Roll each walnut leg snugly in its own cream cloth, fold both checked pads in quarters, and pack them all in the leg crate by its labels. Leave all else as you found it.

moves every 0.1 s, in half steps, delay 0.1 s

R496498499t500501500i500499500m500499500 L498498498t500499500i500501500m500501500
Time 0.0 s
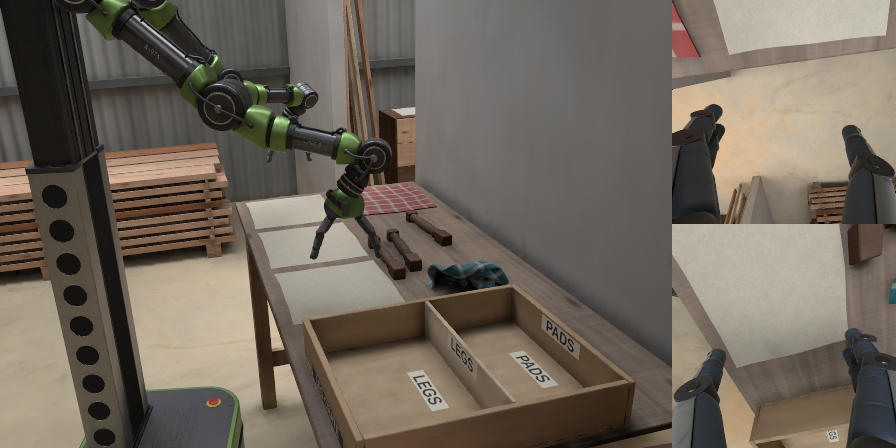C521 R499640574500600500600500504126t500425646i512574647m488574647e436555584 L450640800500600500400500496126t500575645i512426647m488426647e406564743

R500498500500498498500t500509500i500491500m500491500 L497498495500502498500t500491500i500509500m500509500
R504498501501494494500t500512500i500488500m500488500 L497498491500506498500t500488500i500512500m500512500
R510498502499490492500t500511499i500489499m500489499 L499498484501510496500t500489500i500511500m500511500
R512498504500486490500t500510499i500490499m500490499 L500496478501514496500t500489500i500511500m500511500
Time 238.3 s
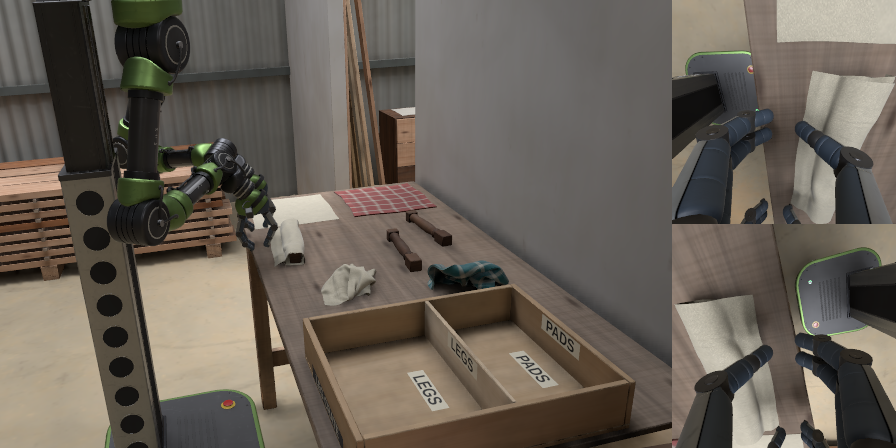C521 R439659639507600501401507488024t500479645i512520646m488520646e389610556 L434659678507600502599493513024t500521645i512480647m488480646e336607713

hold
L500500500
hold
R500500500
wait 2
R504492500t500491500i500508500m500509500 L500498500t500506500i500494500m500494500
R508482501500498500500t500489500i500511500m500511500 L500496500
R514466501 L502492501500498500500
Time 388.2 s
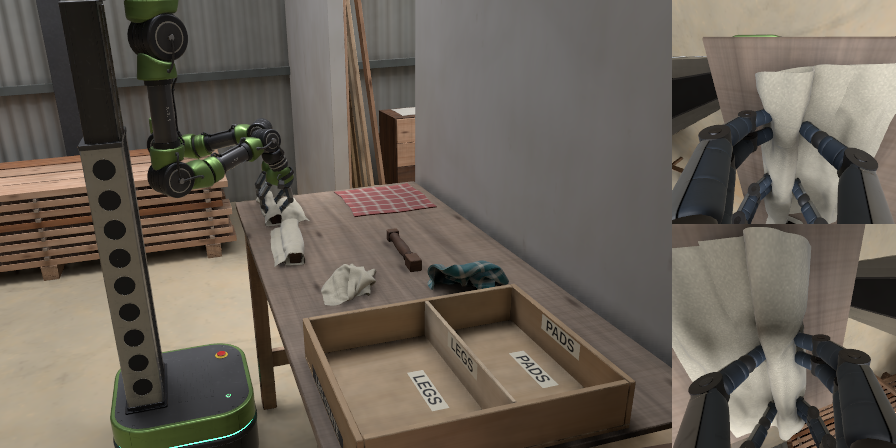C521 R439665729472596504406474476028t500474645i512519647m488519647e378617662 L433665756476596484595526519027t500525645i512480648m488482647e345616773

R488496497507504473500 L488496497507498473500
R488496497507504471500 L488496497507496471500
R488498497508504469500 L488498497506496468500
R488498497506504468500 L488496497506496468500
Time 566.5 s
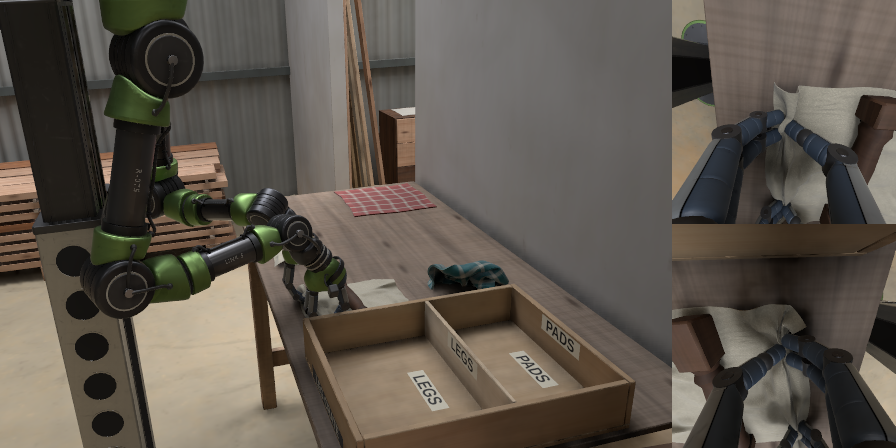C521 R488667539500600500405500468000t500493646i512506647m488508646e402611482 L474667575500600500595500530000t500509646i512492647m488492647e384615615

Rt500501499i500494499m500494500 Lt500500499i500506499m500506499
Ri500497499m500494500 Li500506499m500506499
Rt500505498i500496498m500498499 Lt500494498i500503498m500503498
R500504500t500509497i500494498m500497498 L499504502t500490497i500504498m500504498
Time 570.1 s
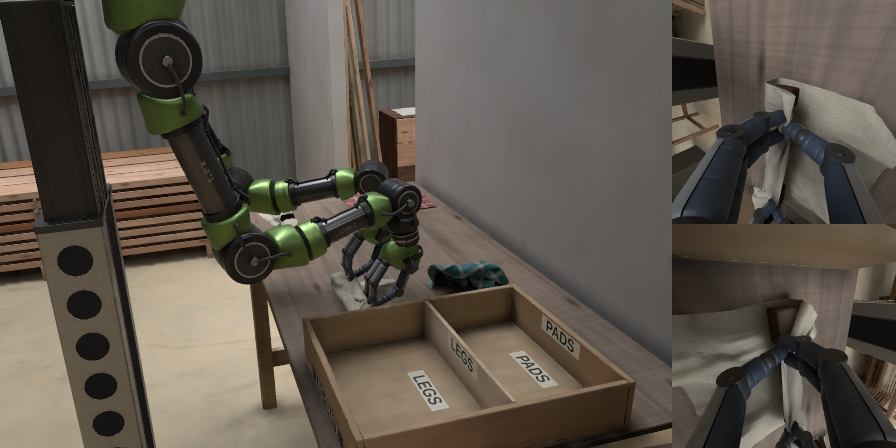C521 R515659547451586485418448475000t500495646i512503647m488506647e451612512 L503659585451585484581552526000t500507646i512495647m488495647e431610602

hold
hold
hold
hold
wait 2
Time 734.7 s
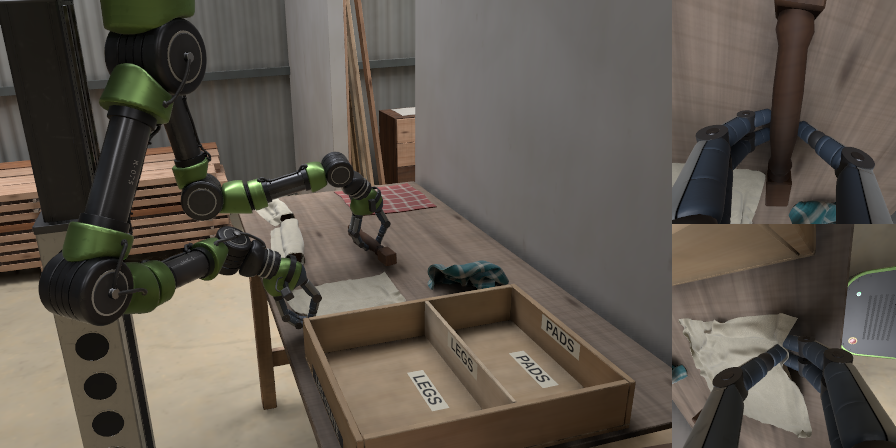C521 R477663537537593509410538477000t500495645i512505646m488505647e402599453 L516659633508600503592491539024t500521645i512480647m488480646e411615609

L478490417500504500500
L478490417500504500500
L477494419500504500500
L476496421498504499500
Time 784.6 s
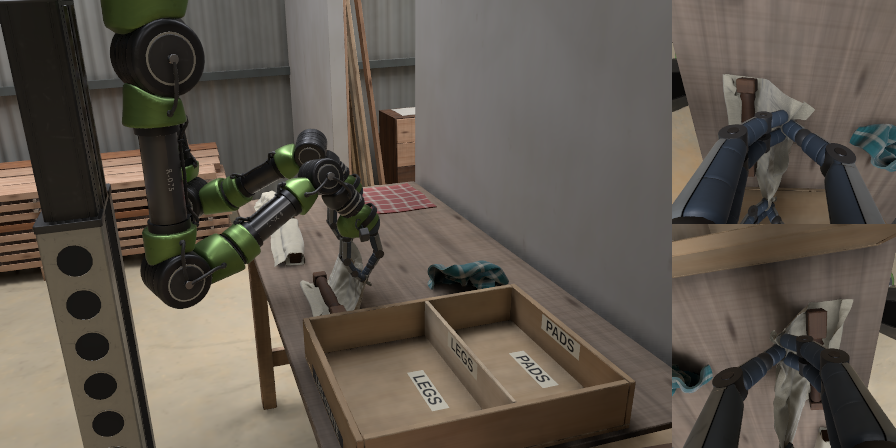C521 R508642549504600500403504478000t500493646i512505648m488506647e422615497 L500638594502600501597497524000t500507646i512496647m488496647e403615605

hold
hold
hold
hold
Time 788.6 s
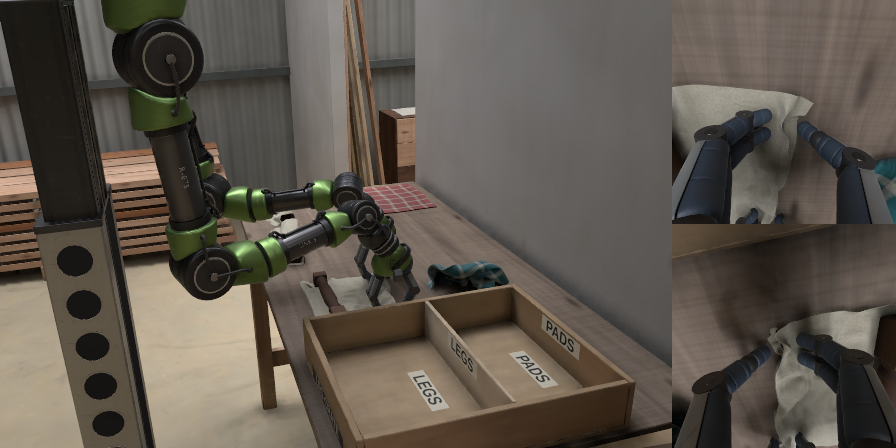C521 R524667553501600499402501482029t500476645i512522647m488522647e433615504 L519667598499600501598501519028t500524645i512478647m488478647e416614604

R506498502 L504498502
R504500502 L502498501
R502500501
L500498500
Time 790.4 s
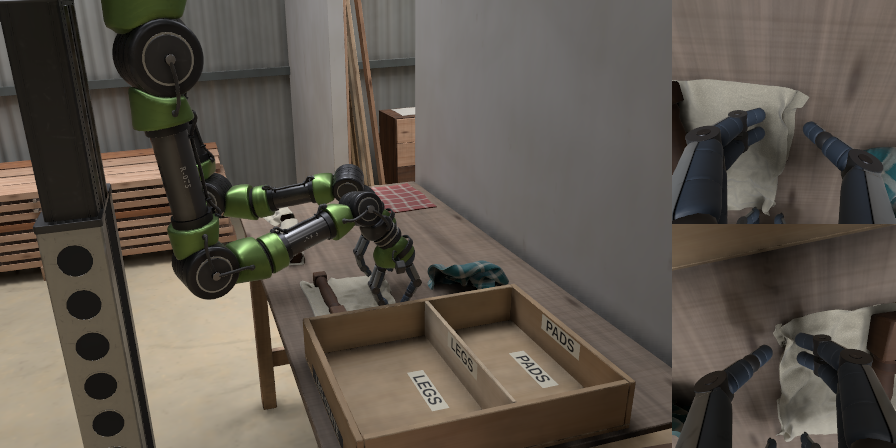C521 R525661552501600499402501481025t500478645i512520647m488521646e434615504 L519661598499600500598501521041t500530645i512471647m488471647e416614604

R466454477 L466462467500498500500
R455458473500498500500 L459466457
R447464470500498500500 L455470451
R447472470 L453478451500498500500
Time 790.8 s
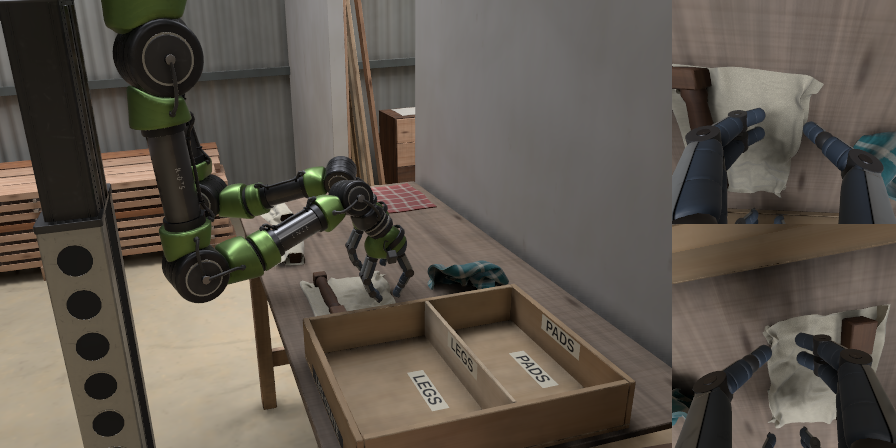C521 R520654548501600500402501480026t500478645i512521647m488521646e430616502 L513655592499600500598501522042t500530645i512471647m488471647e414614604

R447482472500498500500 L452486453
R446488474502498501500 L452492454
R444492473 L450496454
R444492473502498501500 L450498454
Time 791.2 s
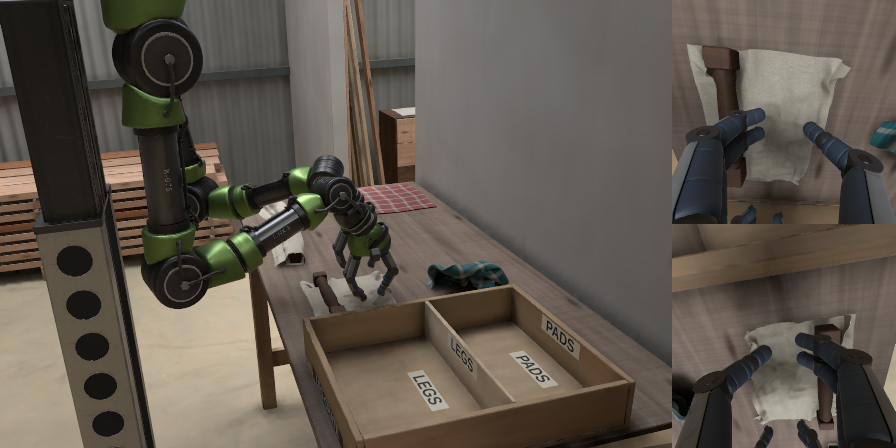C521 R511651544501600500402501479026t500478645i512521647m488521646e422615497 L506653584499600501597501523042t500530645i512471647m488471647e408615603

R441494474502498501500 L447498455
R441496476504498502500 L446500457
R440496478 L448500457
R442498478504498502500 L451502461
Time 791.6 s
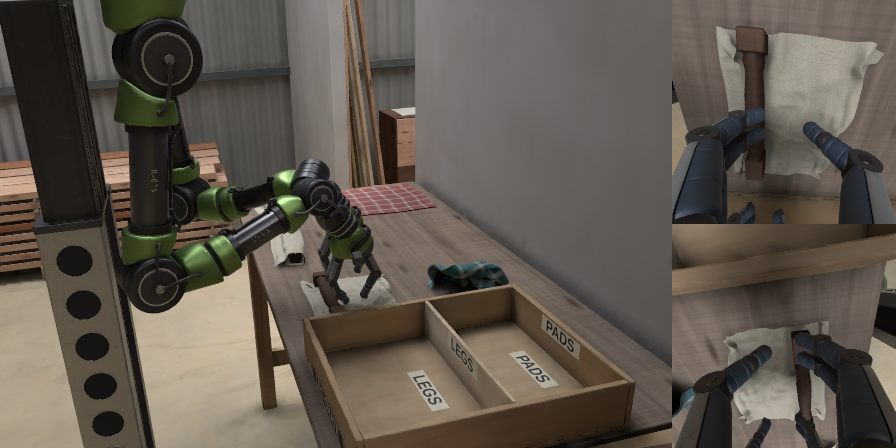C521 R501650539501600502402501478026t500478645i512521647m488521646e413614492 L497653576499600501597501523042t500530645i512471647m488471647e403615604

R445500482 L458504466
R452508485 L466510473
R461516489502500501500 L473516481
R471516491 L481518488
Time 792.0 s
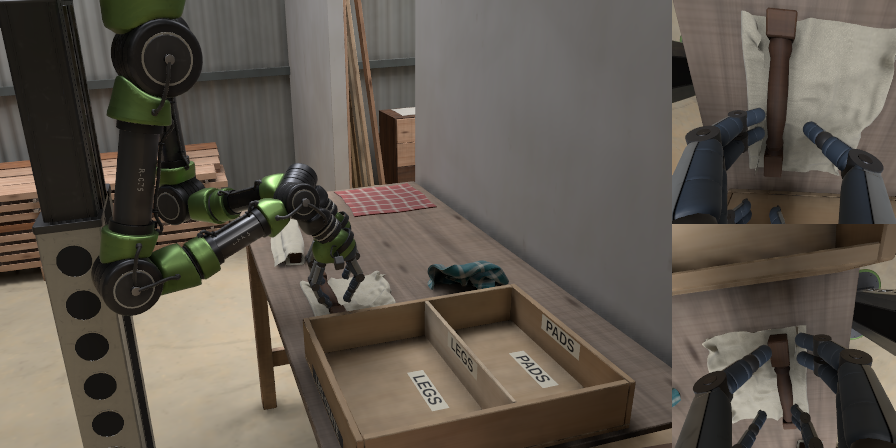C521 R493650536500600503403501477026t500478645i512521647m488521646e405612486 L491654571499600501597501523042t500530645i512471647m488471647e399616605

R481514494504500502500 L488518493
R486510497502500501500 L493512497
L496506498
hold
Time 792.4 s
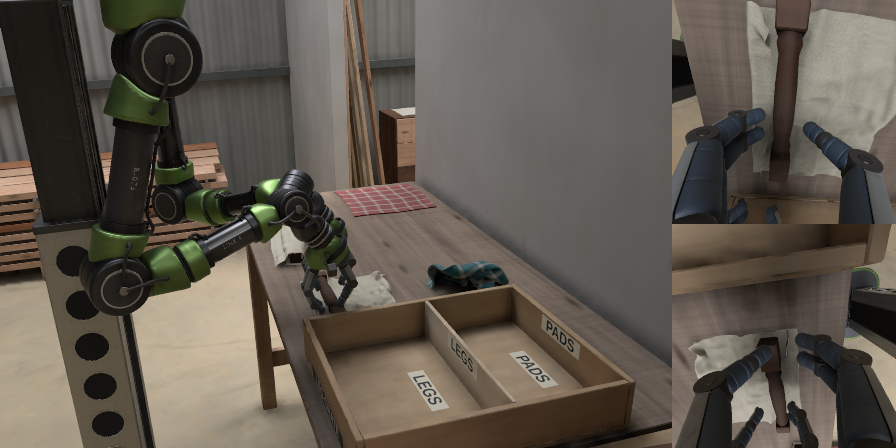C521 R490653535500600505403501477026t500478645i512521647m488521646e401610483 L489657570499600501597501523042t500530645i512471647m488471647e398616606

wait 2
L498504499
L498508499
L497516501
L497520501
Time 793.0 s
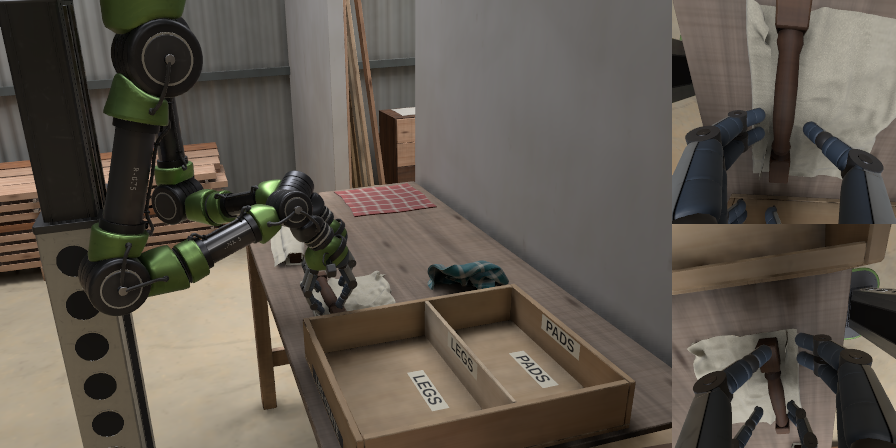C521 R489653535500600504403501477026t500478645i512521647m488521646e400610483 L489657569499600500597501523042t500530645i512471647m488471647e398616606

L497524501
L498524499
L498524499
L498524499
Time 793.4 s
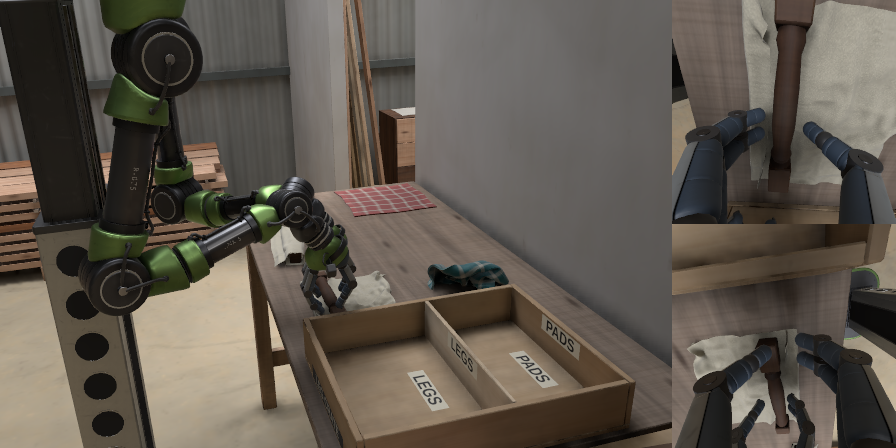C521 R489653535500600504403501477026t500478645i512521647m488521646e400610483 L489661569499600501597501523042t500530645i512471647m488471647e397616607

L497520501
L497516501
L499510502
hold
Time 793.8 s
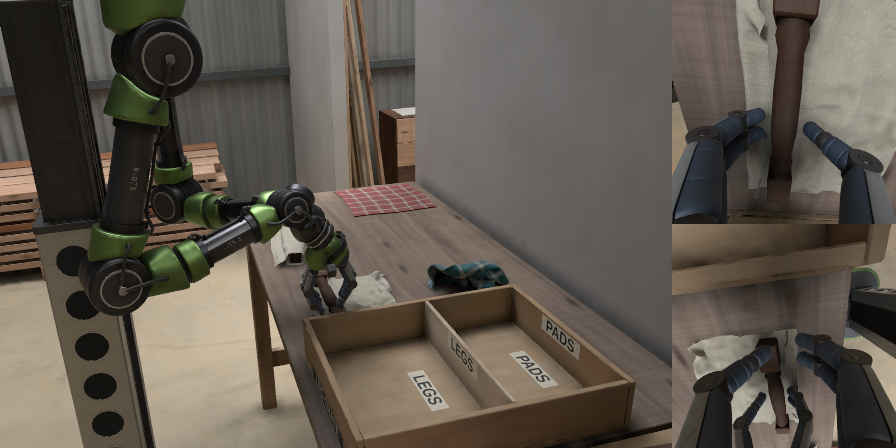C521 R489653535500600504403501477026t500478645i512521647m488521646e400610483 L489665569499600500597501523042t500530645i512471647m488471647e397616607

hold
hold
Lt500496500i500505500m500505500
Lt500495500m500506500
Lt500495500i500505500
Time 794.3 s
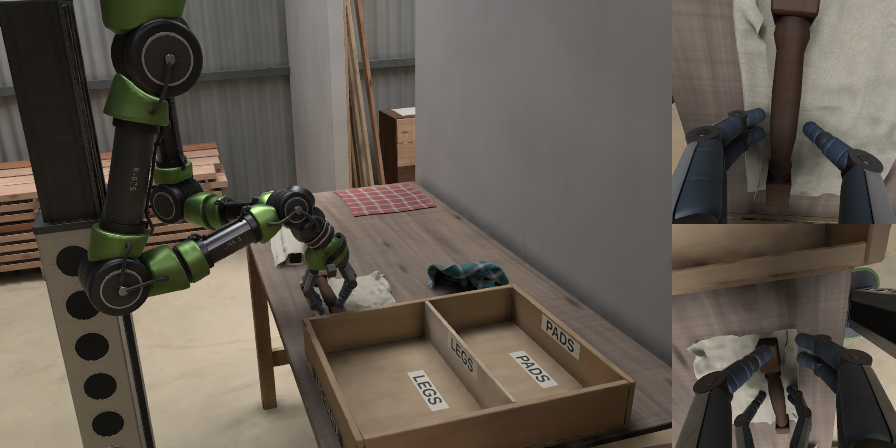C521 R489653535500600504403501477026t500478645i512521647m488521646e400610483 L489666570499600500597501523040t500529645i512472647m488472647e397616607

Lt500495500i500505500m500506500
Lt500495500i500505500m500506500
Lt500495500i500505500m500506500
Lt500497499i500502499m500503499
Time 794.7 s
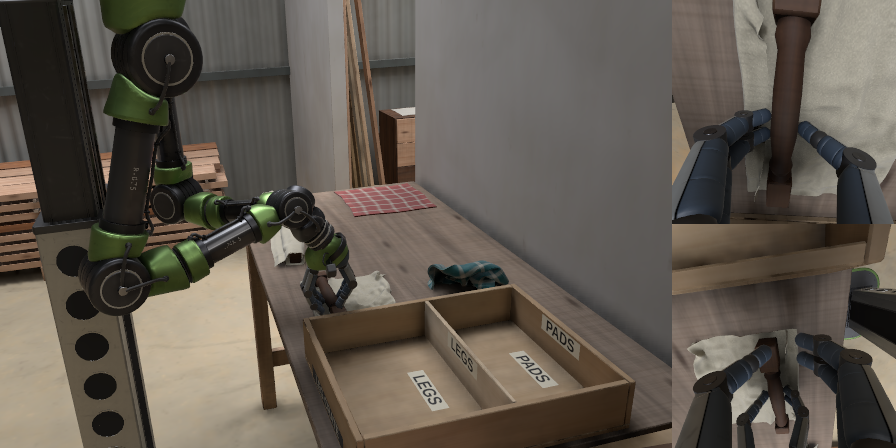C521 R489653535500600504403501477026t500478645i512521647m488521646e400610483 L489665570499600500597501523028t500523646i512478647m488479647e397616607

L498500499t500492497i500506498m500507497
Lt500486495i500511496m500511496
Lt500485494i500512496m500512495
Li500512496m500513496
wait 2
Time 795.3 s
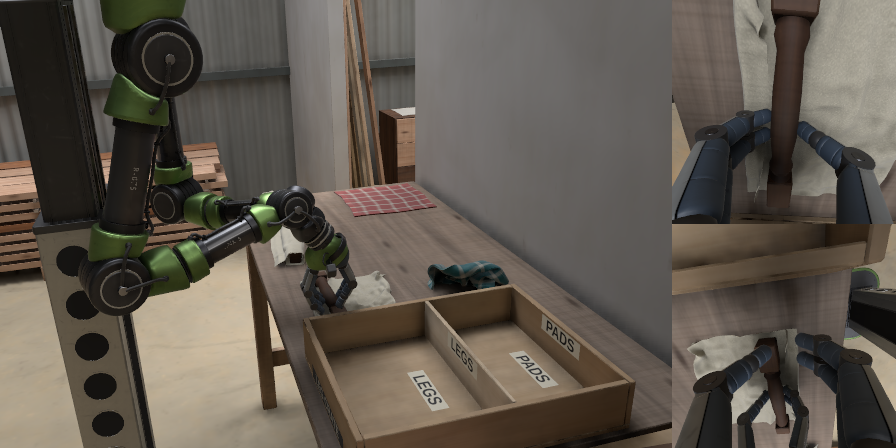C521 R489653535500600504403501477026t500478645i512521647m488521646e400610483 L489666570499600500597501523025t500522645i512479646m488480647e397616607

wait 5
L498496499
L500492500
L502488501
L504484500
L506486500
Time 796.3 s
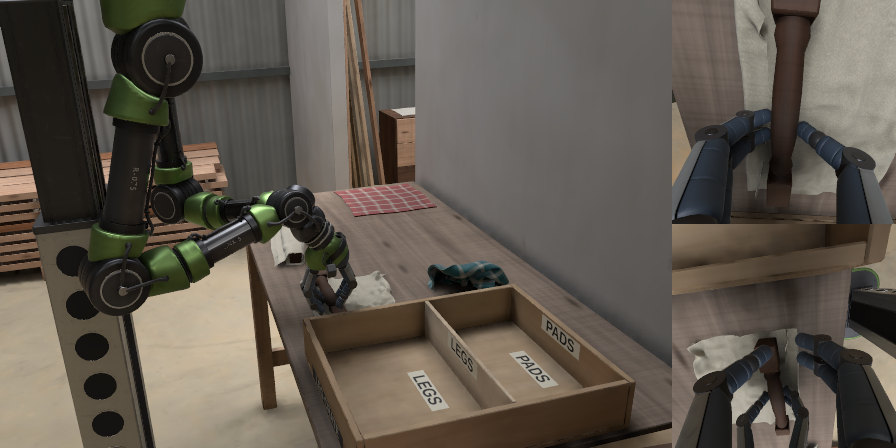C521 R489653535500600504403501477026t500478645i512521647m488521646e400610483 L489665569499600500597501523025t500521645i512479646m488479647e397616607

L511490500
L514494502
L517498500500498500500
L517498500
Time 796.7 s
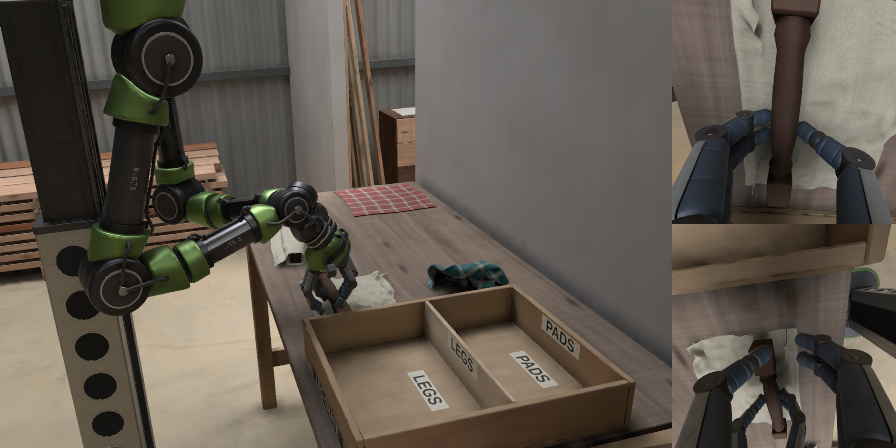C521 R489653535500600504403501477026t500478645i512521647m488521646e400610483 L491663569499600500597501523025t500521645i512479646m488479647e398616606

L514500502
R497498501 L511504500
L506510500
L504512500
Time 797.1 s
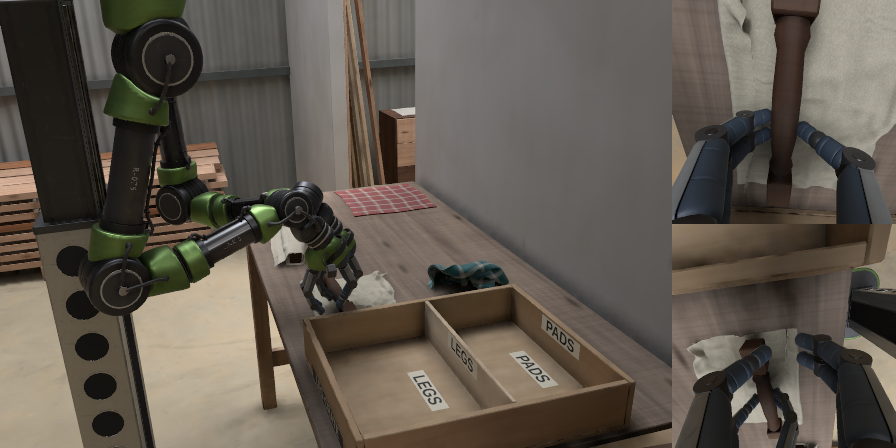C521 R490653535500600504403501477026t500478645i512521647m488521646e400610483 L494663570499600500597501523025t500521645i512479646m488479647e401616605

L502510501
hold
hold
hold
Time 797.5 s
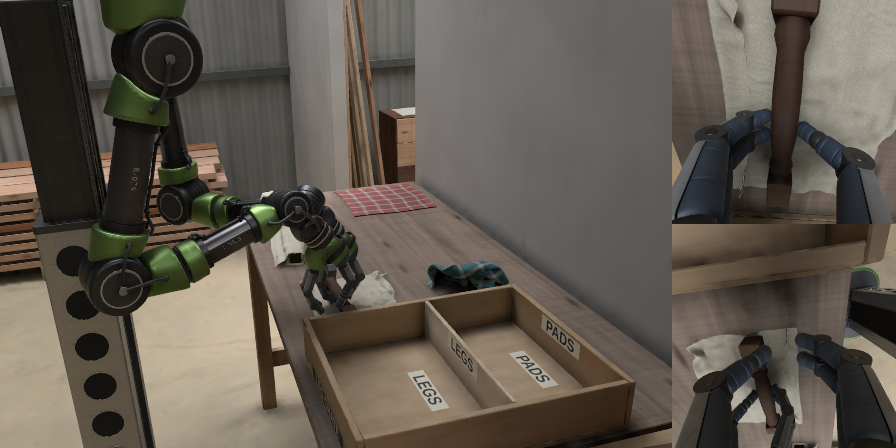C521 R489653535500600504403501478026t500478645i512521647m488521646e400610483 L494665570499600500597501523025t500521645i512479646m488479647e401615604

R499502502t500504500i500495500m500496500 L497496501
R498506504499500502500t500505500 L497494501
R498510506497500503500i500495500m500496500 L499490502
R499514508496502505500t500505500i500496500m500496500 L502488501
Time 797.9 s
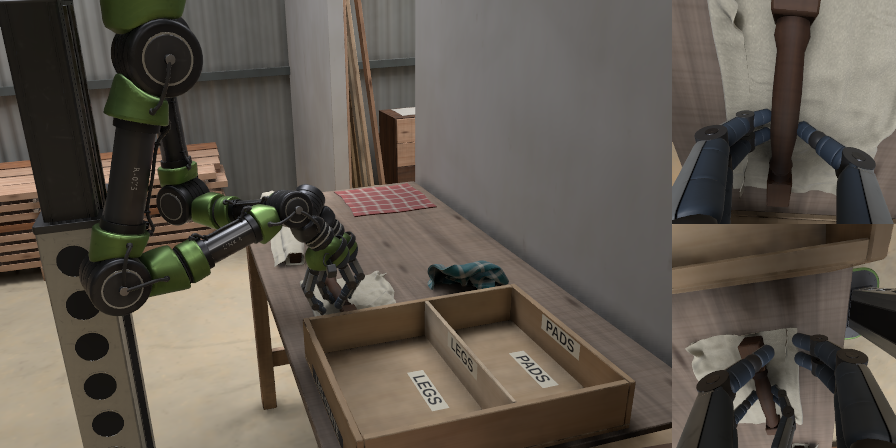C521 R489654536499600504403500478019t500481645i512517647m488518646e401610483 L494665570499600500597501523025t500521645i512479646m488479647e401615604

R498518510494502504500t500501500i500498500m500499500 L504486502
R497520512494502504500t500505498i500496498m500497499 L504488502
R497522512494502504500t500501500i500499500m500499500 L506490502
R497522512494502504500t500504499i500497499m500497499 L507492503
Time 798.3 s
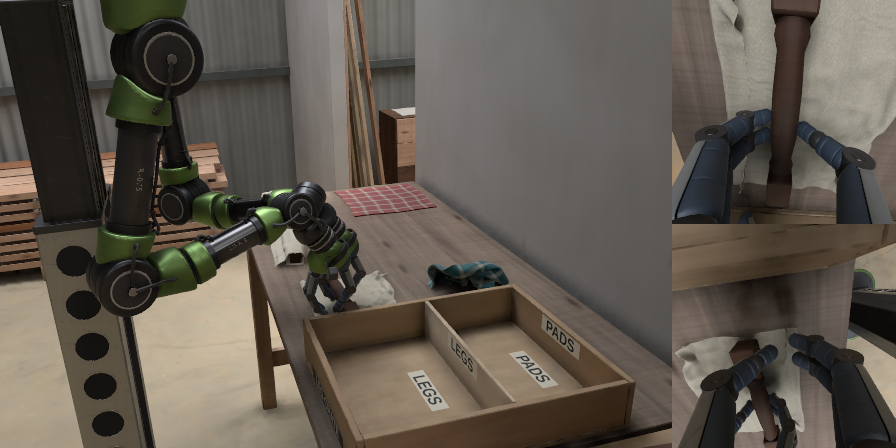C521 R489657537497600501402497479011t500486644i512513646m488515646e403611484 L495663570499600500597501523025t500521645i512479646m488479647e402615604

R497522512496500505500t500504499i500496499m500496499 L507494503
R498522510497500503500t500499501i500501501m500499501 L509494504
R496522509i500502501 L511496505
R496522509m500501501 L511496505
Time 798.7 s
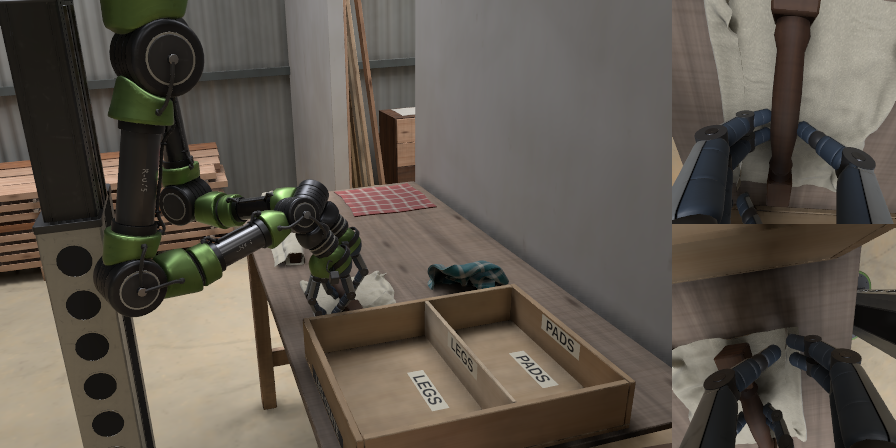C521 R489661539494600498402494479008t500487645i512512646m488513646e406612485 L497663571499600500597501523025t500521645i512479646m488479647e403615604

R495520511 L510498506
R496518509 L510498506
R495514507 L509498506
R496510505 L507496503
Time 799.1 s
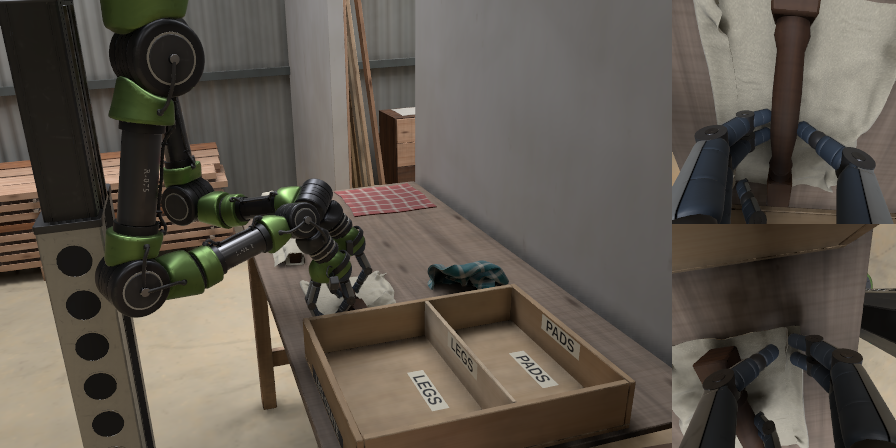C521 R489664541494600498402494479011t500485646i512513647m488513647e407612485 L499663571499600500597501523025t500521645i512479646m488479647e404615603

R497506503
Lt500487496m500514495
hold
hold
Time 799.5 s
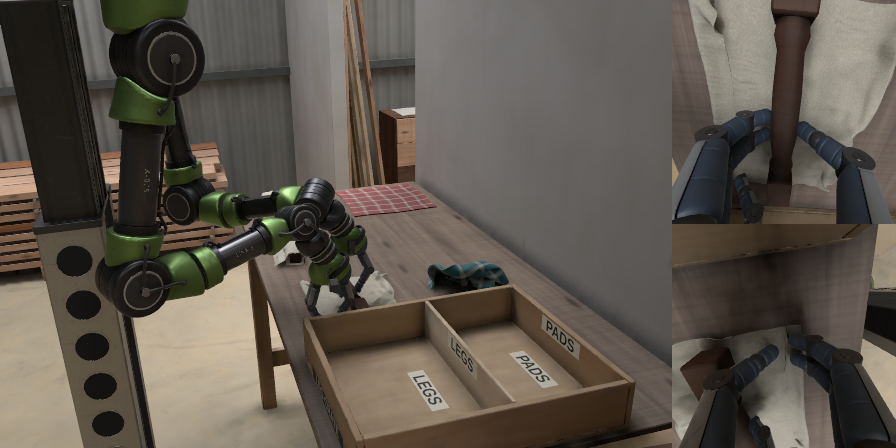C521 R489665541494600498402494479011t500485646i512513647m488513647e407612484 L500662572499600500597501523025t500522645i512479646m488480647e405615603

R497502501
R496504500
R494504500
R494504498
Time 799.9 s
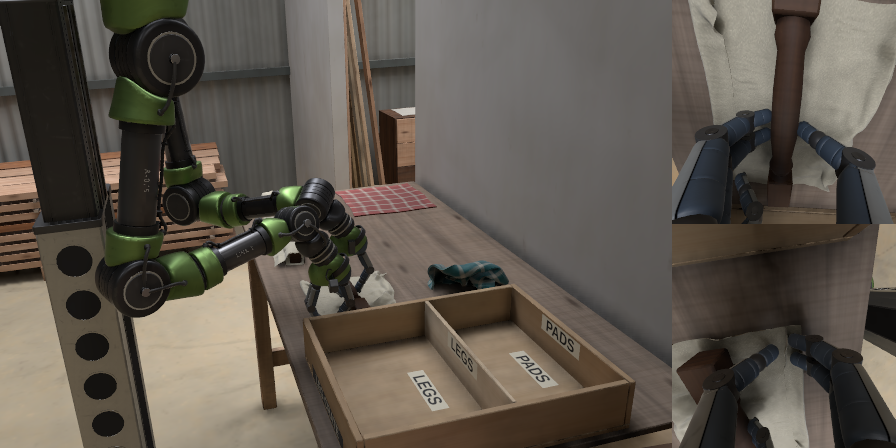C521 R489666541494600498402494479011t500485646i512513647m488513647e407612484 L500662572499600500597501523025t500522645i512479646m488480647e405615603

R494506498
hold
R496504500
hold
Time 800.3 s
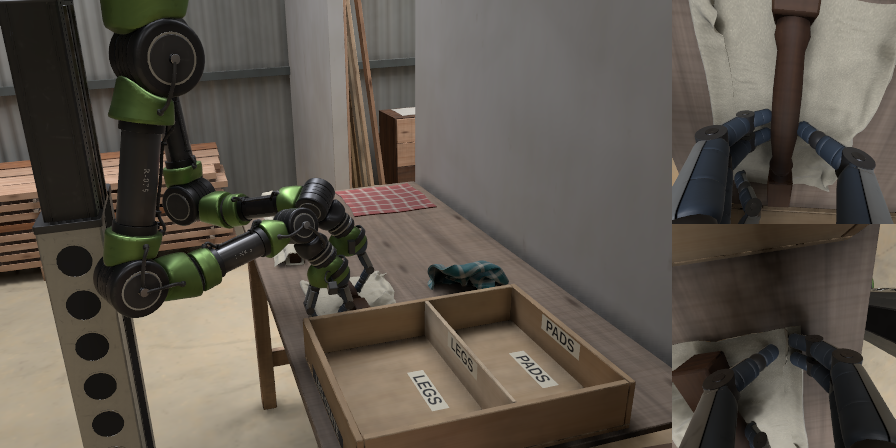C521 R488667541494600498402494479011t500485646i512513647m488513647e407612484 L500662572499600500597501523025t500522645i512479646m488480647e405615603

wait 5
R497498501
hold
hold
Rt500505500i500495500m500495500
hold
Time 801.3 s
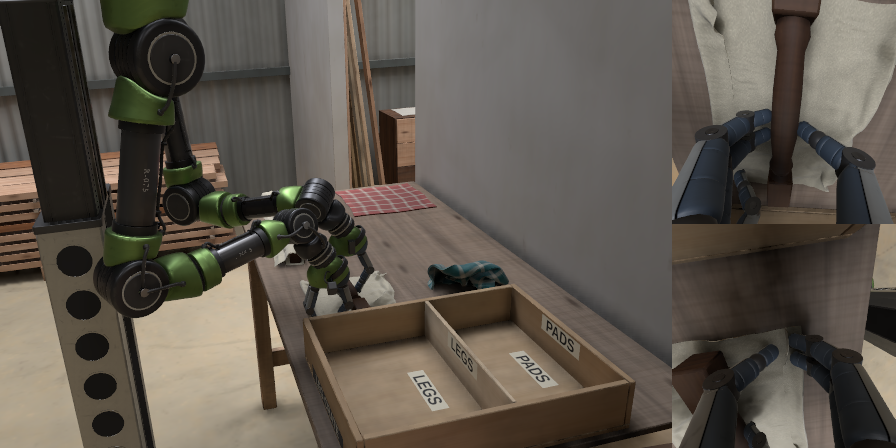C521 R488667541494600498402494479011t500486646i512513647m488513647e407612484 L500662572499600500597501523025t500522645i512479646m488480647e405615603

Rt500505500i500495500m500495500
Rt500505500i500495500m500495500
Rt500505500i500495500m500495500
Rt500505500i500495500m500495500
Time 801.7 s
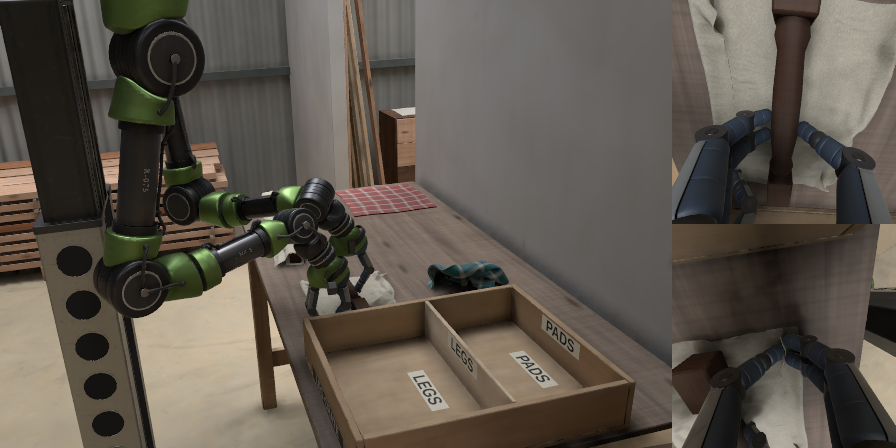C521 R488667541494600498402494479000t500492646i512507647m488507647e407612484 L500662572499600500597501523025t500522645i512479646m488480647e405615603

Rt500506500i500494500m500494500
Rt500503499i500497499m500497499
Rt500509496i500493497m500492497
Rt500513494i500489495m500489495
Rt500514493i500488495m500488495
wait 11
R496498498 L496498500
R496498498500500496500 L494498500
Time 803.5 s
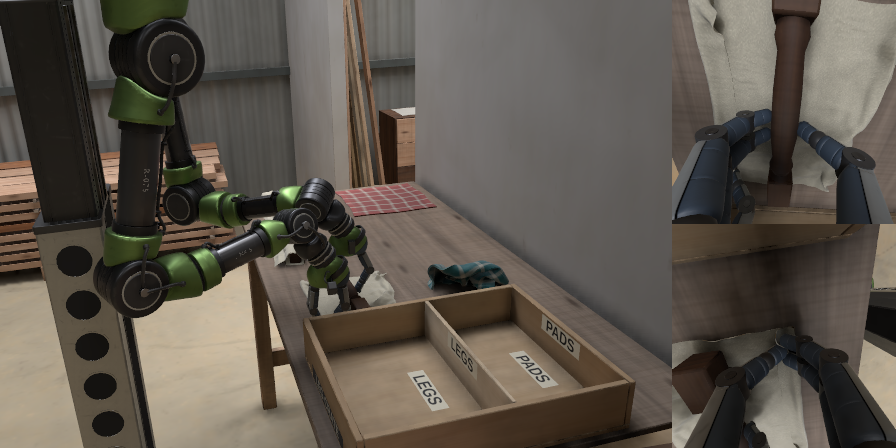C521 R488667541494600498402494479000t500495646i512504648m488504648e407612484 L500662572499600500597501523025t500522645i512479646m488480647e405615603

R494496500500500494500 L488500497
R493492501502500490500 L485500494
R491490501503500488500 L483500493
R490488498503498488500 L483500495
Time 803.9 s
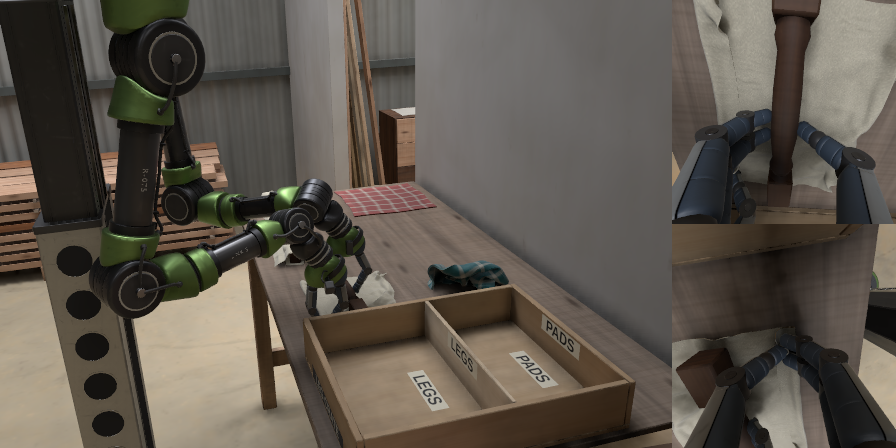C521 R487666541498600499402498479000t500495646i512504648m488504648e406612482 L498662571499600500597501523025t500522645i512479646m488480647e404615603

R488486497503498488500 L483502495
R484484496503498488500 L483502495
R482486497503498488500 L483504495500498500500
R482488497503498488500 L483504493
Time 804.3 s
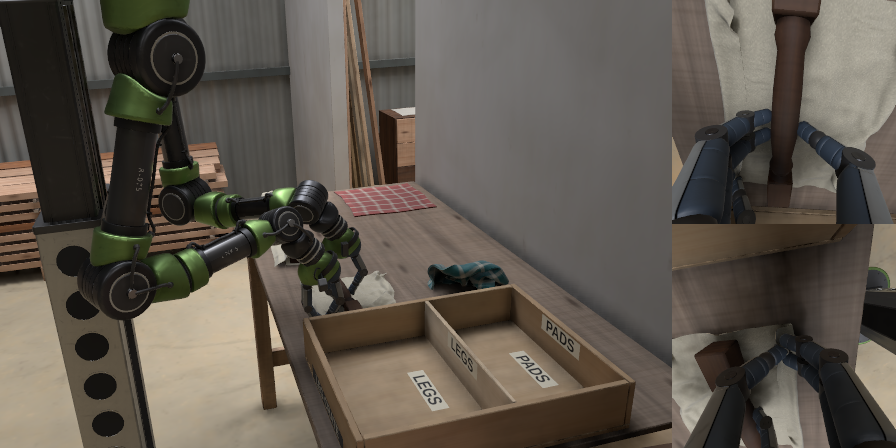C521 R486664541505600500403505478000t500495646i512504648m488504648e403610478 L496663570499600500597501523025t500522645i512479646m488480647e403615604

R482488497503498488500 L487508495
R484490498503498488500 L491508496
R486492498502500490500 L494510500
R490496498501500492500 L496508500
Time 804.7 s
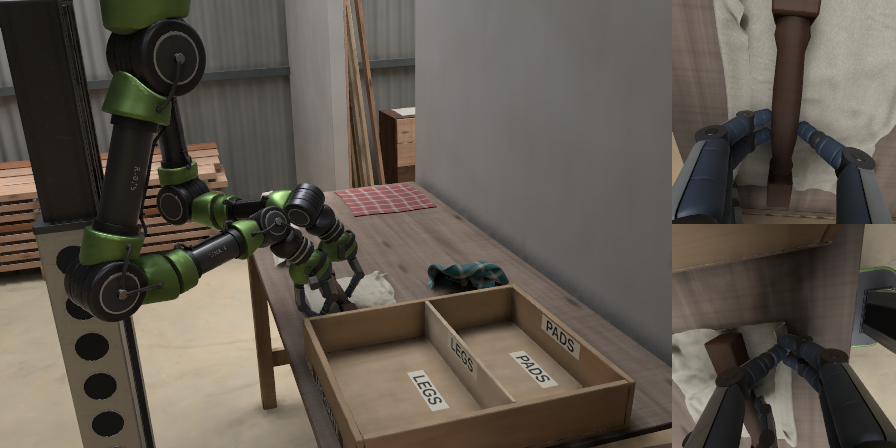C521 R483662540512599502403512477000t500495646i512504648m488504648e401608473 L494664569499600501597501524025t500522645i512479646m488480647e401615604

R494498500
hold
hold
hold
Lt500493498i500506498m500507498
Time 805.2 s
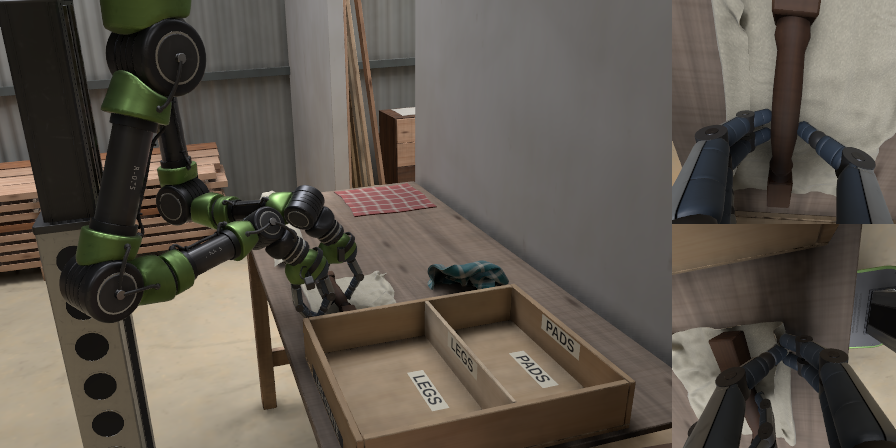C521 R482662540514599502404514477000t500495646i512504648m488504648e400607470 L494665569499600500597501524026t500522645i512479646m488480647e401616605

Lt500500501i500501500m500501500
Lt500501500i500498500m500498500
Lt500502500i500497500m500497500
Lt500503499i500496500m500496500
Lt500505500i500495500m500494500
hold
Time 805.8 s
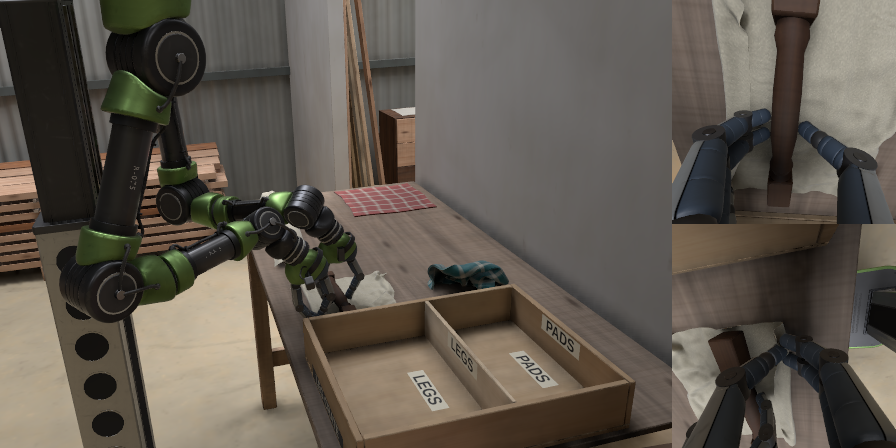C521 R482662540514599502404514477000t500495646i512504648m488504648e400607470 L494665569499600500597501524031t500525645i512476647m488477647e401616605

Li500497500
hold
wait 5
L498496499
L497492501
